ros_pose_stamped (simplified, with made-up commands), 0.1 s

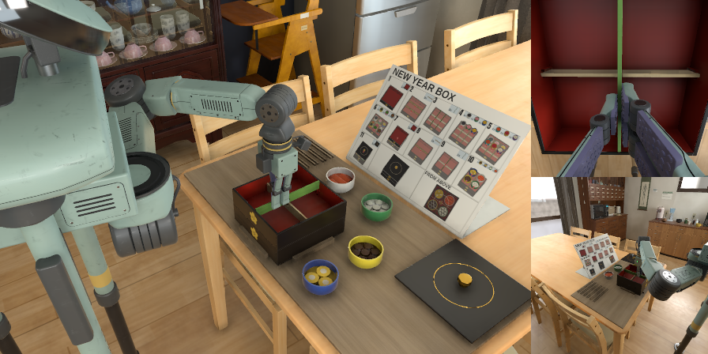R 534 125 824, 0 1 -100, 23 -97 -1, 3. Base. Camera 241 -670 1523, 25 76 -60, 94 -34 -3
pose: {position: {x: 0.5338, y: 0.1249, z: 0.8237}, orientation: {x: -0.993, y: -0.116, z: -0.001, w: 0.003}}
gripper: {position: 0.0033}
base: {forward: 0.0000, left: 0.0000, turn_left: 0.000}

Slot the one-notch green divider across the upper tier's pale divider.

pose: {position: {x: 0.5338, y: 0.1249, z: 0.8183}, orientation: {x: -0.993, y: -0.117, z: -0.001, w: 0.003}}
gripper: {position: 0.0000}
base: {forward: -0.0001, left: 0.0000, turn_left: 0.000}
